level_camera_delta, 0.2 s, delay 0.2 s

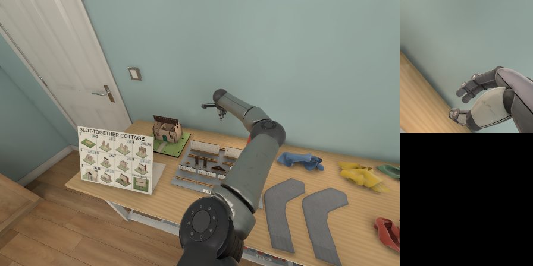R 126 436 661, 11 99 0, 27 -3 96, 18, tips 12 24 105, 20 54 105, 5 55 105, -8 34 55. Base. Head -75 40. Camera 676, 0 64 76, 100 0 0

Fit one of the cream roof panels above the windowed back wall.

R445536461505499528499t500500500i499500500m501500500r500500500 E501500
